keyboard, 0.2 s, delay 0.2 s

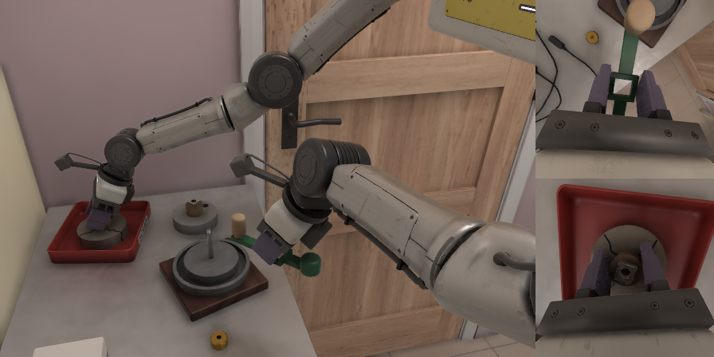R -366 556 783, -48 86 -15, -31 0 95, 38. L 9 423 529, -40 88 26, 55 0 84, 34. Base. Camera 611, 0 51 86, 100 0 0

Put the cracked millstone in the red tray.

R> r1 z16 L> x7
